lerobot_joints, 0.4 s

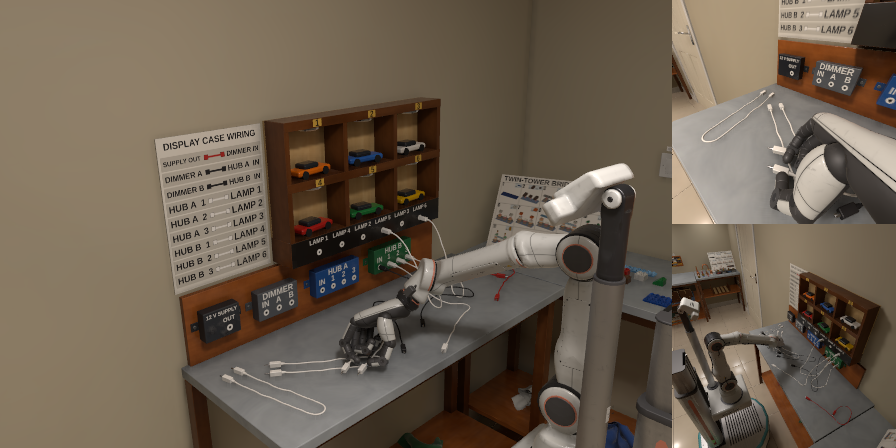R joints -6 -7 124 41 50 -54, 503 227 13, -20 46 -87, 92 38 -1, 6, tips 24 47 155, 25 87 156, 9 62 105, -14 57 94, -31 55 85. Torso joints 290. Base. Camera -475 1135 835, 72 -62 -31, -66 -75 -4
{"j1.pos": -6.1, "j2.pos": -6.6, "j3.pos": 124.2, "j4.pos": 40.5, "j5.pos": 50.3, "j6.pos": -53.8, "grip.pos": 4, "thumb_x.pos": 24.2, "thumb_y.pos": 47.1, "thumb_z.pos": 154.8, "index_x.pos": 25.0, "index_y.pos": 87.0, "index_z.pos": 156.4, "middle_x.pos": 9.2, "middle_y.pos": 61.9, "middle_z.pos": 105.1, "ring_x.pos": -14.0, "ring_y.pos": 57.1, "ring_z.pos": 93.7, "little_x.pos": -30.5, "little_y.pos": 55.4, "little_z.pos": 84.5, "t1.pos": 289.9, "forward.pos": 0.0, "left.pos": 0.0, "turn_left.pos": 0.0}

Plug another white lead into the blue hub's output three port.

{"j1.pos": -6.3, "j2.pos": -6.2, "j3.pos": 125.2, "j4.pos": 42.2, "j5.pos": 49.2, "j6.pos": -54.9, "grip.pos": 4, "thumb_x.pos": 23.8, "thumb_y.pos": 47.2, "thumb_z.pos": 154.0, "index_x.pos": 24.9, "index_y.pos": 86.7, "index_z.pos": 156.7, "middle_x.pos": 9.2, "middle_y.pos": 62.1, "middle_z.pos": 105.0, "ring_x.pos": -14.1, "ring_y.pos": 57.1, "ring_z.pos": 93.5, "little_x.pos": -29.7, "little_y.pos": 55.4, "little_z.pos": 83.9, "t1.pos": 289.9, "forward.pos": 0.0, "left.pos": 0.0, "turn_left.pos": 0.0}
